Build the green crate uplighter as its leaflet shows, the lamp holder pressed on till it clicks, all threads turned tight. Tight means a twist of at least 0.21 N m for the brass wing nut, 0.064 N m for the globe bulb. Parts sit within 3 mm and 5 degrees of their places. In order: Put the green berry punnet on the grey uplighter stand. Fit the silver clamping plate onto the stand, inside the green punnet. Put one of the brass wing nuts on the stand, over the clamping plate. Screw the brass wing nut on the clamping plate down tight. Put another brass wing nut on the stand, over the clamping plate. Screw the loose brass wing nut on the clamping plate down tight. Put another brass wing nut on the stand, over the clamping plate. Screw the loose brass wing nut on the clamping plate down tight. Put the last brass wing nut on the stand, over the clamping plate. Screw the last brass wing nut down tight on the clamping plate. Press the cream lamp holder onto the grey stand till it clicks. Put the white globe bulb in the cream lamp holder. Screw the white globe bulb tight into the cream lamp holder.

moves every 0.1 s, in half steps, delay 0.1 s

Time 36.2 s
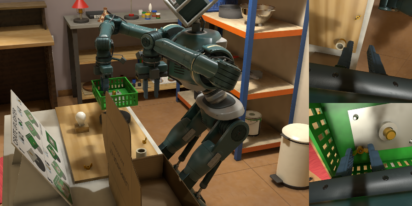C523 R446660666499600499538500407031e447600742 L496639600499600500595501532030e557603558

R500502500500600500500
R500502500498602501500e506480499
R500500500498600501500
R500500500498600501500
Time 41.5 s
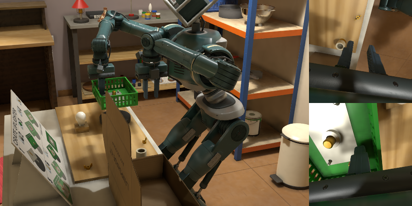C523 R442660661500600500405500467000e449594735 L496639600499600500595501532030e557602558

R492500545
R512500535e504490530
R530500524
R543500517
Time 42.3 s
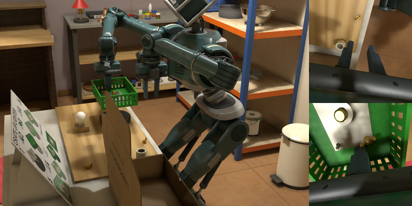C523 R449660671499600500405499468000e450592745 L496639600499600500595501532030e557603558

R511500456
R488500465
R468500477
R457500486
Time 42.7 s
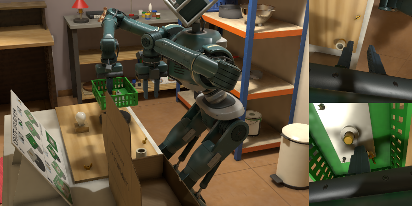C523 R451660663499600501405500467000e450592736 L496639600499600500595501532030e557603558

R455500492
R464502510
R476502530e499496526
R483502543
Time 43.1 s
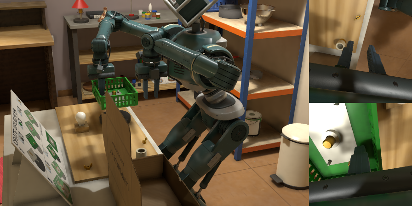C523 R442660661500600500405500467000e449594735 L496639600499600500595501532030e557603558

R492500545
R510500536
R530500524
R544500516
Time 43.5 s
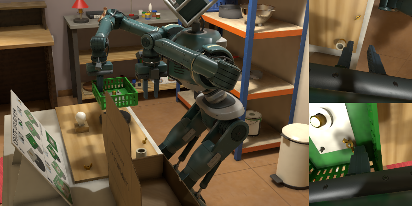C523 R441660670499600500405499467000e449593743 L496639600499600500595501532030e557602558

R546500510
R535500488
R523500468
R518500456
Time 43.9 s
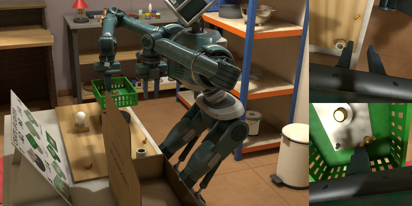C523 R449660670499600500405499468000e450592743 L496639600499600500595501532030e557602558

R513500455
R489500467
R468500477
R456500484
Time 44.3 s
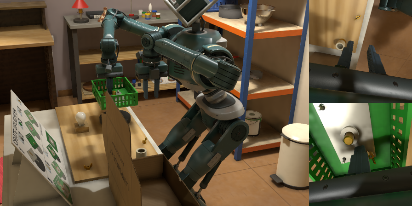C523 R451660663499600501405500467000e450592736 L496639600499600500595501532030e557602558

R454500490
R468502501
R483498510e501494506
R495484508
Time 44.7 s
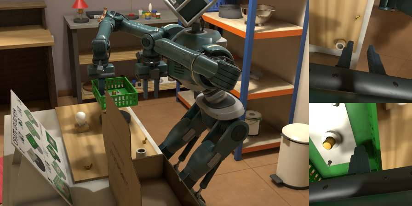C523 R442660661500600500405500467000e449594734 L496639600499600500595501532030e557602558

R506468506
R517474518
R526490531500500500540
R517500525500500500540
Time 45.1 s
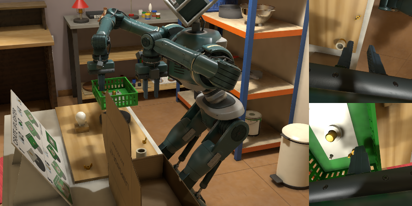C523 R443656663499600500405499467000e450591737 L496639600499600500595501532030e557602558

R505500509500500500540
R500502500502500499534
hold
hold
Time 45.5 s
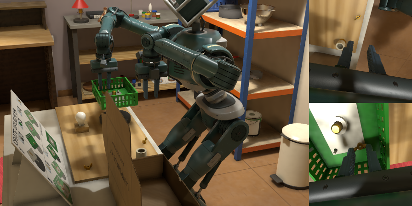C523 R445656666499600501405499467028e450591740 L496639600499600500595501532030e557602558

hold
hold
hold
hold
R503500501500468500500
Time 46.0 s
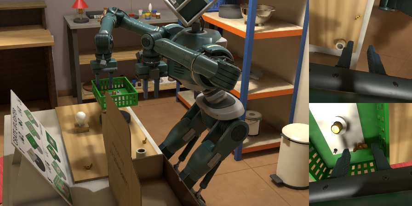C523 R446656666499600501405500467044e450591740 L496639600499600500595501532030e557602558

R503502501500440500500
R501512502500454500500
R498522501
R500524500
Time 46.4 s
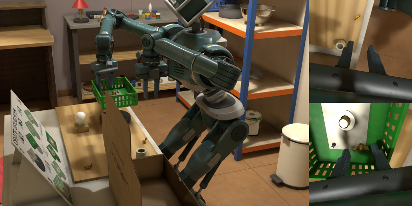C523 R446658666499600500419500441044e449593741 L496639600499600500595501532030e557602558

R500516500
R500508500
hold
hold
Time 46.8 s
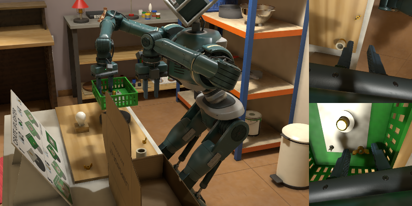C523 R446661666499600500419500442044e449595740 L496639600499600500595501532030e557602558

R500500500500500500476
hold
hold
hold
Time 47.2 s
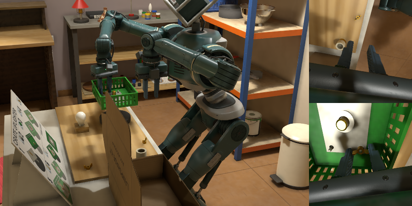C523 R446661666499600500419499442032e449595740 L496639600499600500595501532030e557602558

R501500502500508500500
R501500502500546500500e505486497
R501500502500588500500
R501500502498608501500
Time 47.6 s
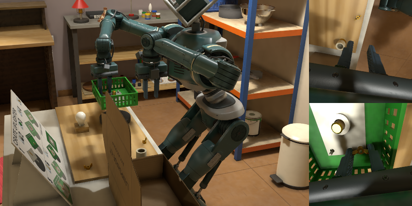C523 R446661666499600501408500461031e449594740 L496639600499600500595501532030e557602558

R501500502498612501500
R501500502498612501500e512474493
R503500501498614501500
R503500501500610500500
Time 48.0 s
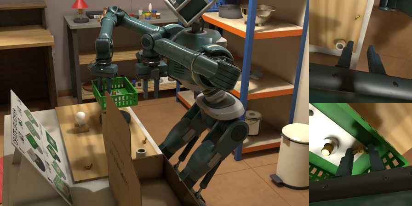C523 R446661666500600501409500541031e451589739 L496639600499600500595501532030e557602558

R503500501500602500500
R503498501500592500500
R503498501500578500500e513476495
R503498501498562501500
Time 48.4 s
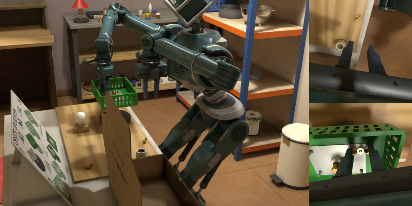C523 R446661667500600501463499593031e454584737 L496639600499600500595501532030e557603558

R503498501498548501500
R502498499499528498500
hold
R500498500500504500500
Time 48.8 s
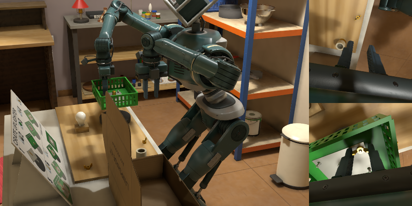C523 R446661667501600501483500599031e454583737 L496639600499600500595501532030e557602558

hold
R500498500500502500513
hold
hold
hold
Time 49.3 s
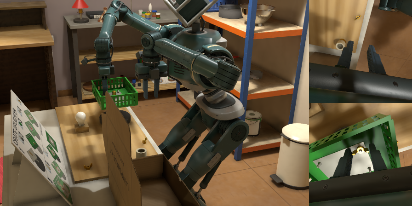C523 R446661667501600501484500599040e454582737 L496639600499600500595501532030e557602558

hold
hold
R500492500 L497510502500490500514
R500478500 L493522504500478500500
R499456503 L488542507500458500500
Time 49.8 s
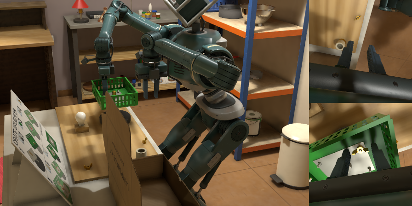C523 R446660667501600501484500599044e455582737 L495640600499600500594501535031e557603558

R499438510 L484560512500440500500
R496424528 L480578514502426499500
R491422552 L479588515502424499500
R487440580 L484592512500438500500e478516499
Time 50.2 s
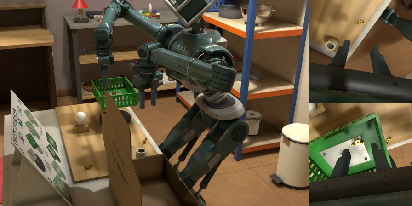C523 R445648669501600501484500599044e457578742 L492652602500600500572501569044e553605558

R485466600 L488588507500458500500e483516499
R482484614 L493584504500476500500e487516498
R481494616 L497576502
R481498616500502500500e530522601 L498556501501498502500
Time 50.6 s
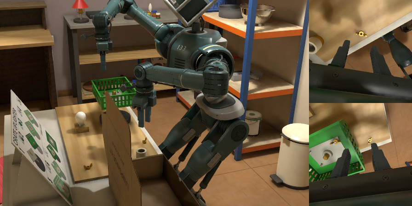C523 R442639689501600500484500599044e461577761 L489672604500600499545501589044e549609558

R482500614e534524596 L500538500
R485500600 L500518500
R487502580 L500506500
R490500550 L500500500
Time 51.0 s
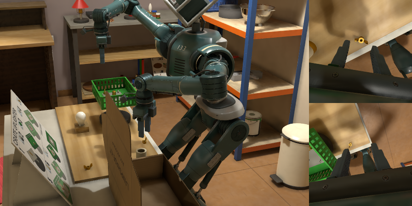C523 R438638713500600499485501599044e468583782 L489681604500600500544500590044e548611558

R495500526
R497500511
hold
hold
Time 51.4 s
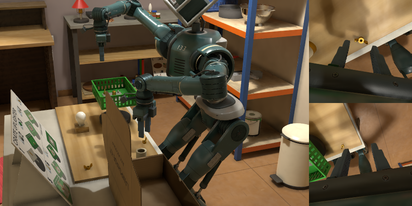C523 R437639720500600500485500599044e470586788 L489681604500600500544500590044e548611557

hold
R500500500 L499508503
L499518503
L499532503
L501538502
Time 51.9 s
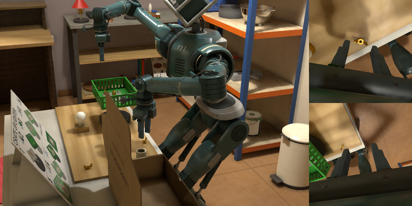C523 R437639720500600500485500599044e470586787 L489683604500600500544501590044e547612558

L500532500
L500520500500498500500
L500508500
L500502500500500500500
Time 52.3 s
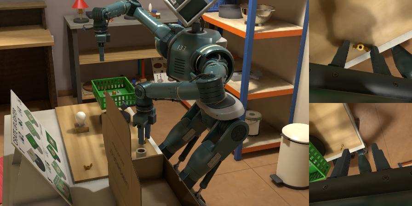C523 R437639720500600500485500599044e470586787 L489690605500600500544500590044e546614558

hold
L500500500500500500478
hold
hold
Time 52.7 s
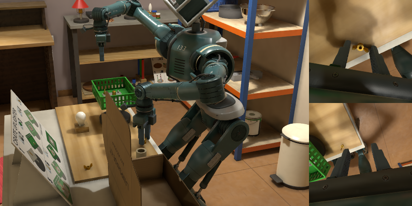C523 R437639720500600500485500599044e470586787 L489690604500600500544500590036e546614558

hold
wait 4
L500490500
L500478500
L500456500
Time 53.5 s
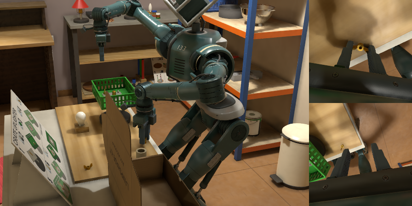C523 R437639720500600500485500599044e470586787 L489689604500600500544500590031e546614558

L500438500
L496422505500498500500
L489412513499492498500
L474408530499480498500e464454514
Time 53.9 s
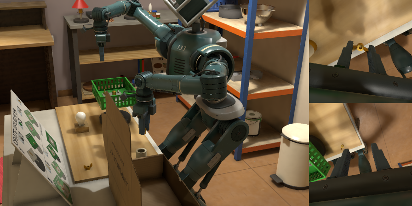C523 R437639720500600500485500599044e470586787 L489676605499600500543501590031e548611558

L456408547502468499500e441444526
L440408566502458499500e418434542
L429410580499450498500
L421416587500444500500
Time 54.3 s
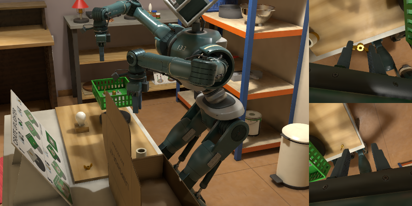C523 R437638720500600500485500599044e470586787 L480656614500600500522500598031e536599563

L421432587500442500500
L424458583500444500500
L428488578500450500500
L445526561501462502500e445494556
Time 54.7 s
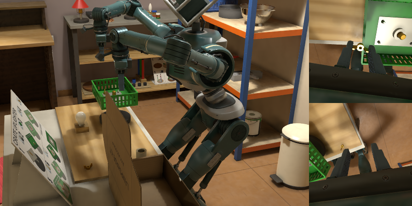C523 R437639720500600500485500599044e470586787 L463642633501600499481501598031e516587579

L462552541501472502500e462508537
L479558520501484502500e475516517
L491550508
L498532501
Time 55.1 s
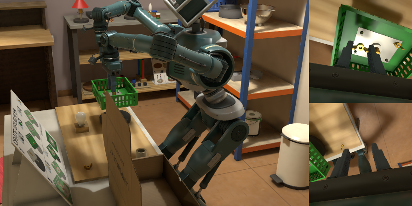C523 R437639720500600500485500599044e470586787 L454650643500600499460501591031e506588588

L502516499500500500500
hold
hold
hold
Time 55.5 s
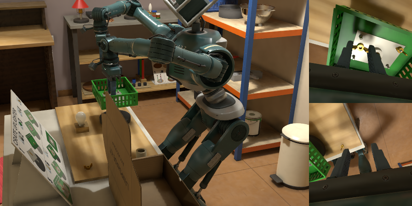C523 R437639720500600500485500599044e470586787 L454655643500600499459501591031e505590588

L497502499
L496506498
L493508497
L493508497
L493508497
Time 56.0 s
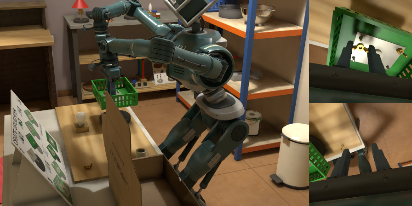C523 R437639720500600500485500599044e470586787 L453656642500600499459501591031e505590588

L493508497
L493508497
L497508499
L500510500
